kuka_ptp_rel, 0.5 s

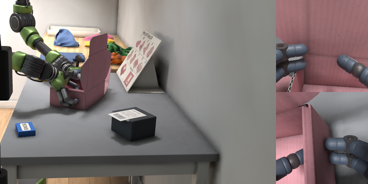R joints 3 -6 86 66 -63 52, 541 -122 811, 60 22 -77, 3 -97 -25, 16, tips 0 -18 129, 12 13 128, -12 17 129. L joints -20 -12 78 135 -26 -46, 552 74 872, 99 5 -9, 5 -100 0, 40, tips 0 29 129, 12 -28 131, -12 -28 130. Torso joints 696. Base. Camera 1167 -1415 1284, -26 92 -28, 95 29 7

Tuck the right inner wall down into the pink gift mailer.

R: PTP_REL {A1 -4.67, A2 -1.72, A3 3.51, A4 -9.93, A5 6.16, A6 2.21}
R: GRIP(0.0)
R: SET_thumb({thumb_x 0.0, thumb_y 3.2, thumb_z -1.8})
R: SET_index({index_x 0.0, index_y -3.2, index_z -1.0})
R: SET_middle({middle_x 0.0, middle_y -2.4, middle_z -0.8})
L: GRIP(39.7)
L: SET_middle({middle_x 0.0, middle_y 1.2, middle_z -0.1})
